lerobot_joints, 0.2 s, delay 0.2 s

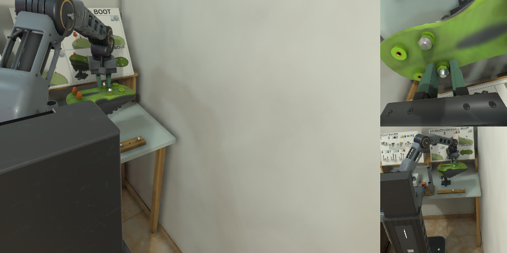R joints 45 41 78 0 61 150, 446 -382 213, -1 0 -100, 26 97 0, 24. Torso joints 555. Base. Camera -442 12 689, 57 -60 -57, -65 -75 14
{"j1.pos": 44.6, "j2.pos": 40.8, "j3.pos": 78.2, "j4.pos": -0.4, "j5.pos": 61.2, "j6.pos": 150.4, "grip.pos": 26, "t1.pos": 554.6, "forward.pos": 0.0, "left.pos": 0.0, "turn_left.pos": 0.0}

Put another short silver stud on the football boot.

{"j1.pos": 45.7, "j2.pos": 36.8, "j3.pos": 81.2, "j4.pos": -0.5, "j5.pos": 62.1, "j6.pos": 138.2, "grip.pos": 30, "t1.pos": 554.6, "forward.pos": 0.0, "left.pos": 0.0, "turn_left.pos": 0.0}
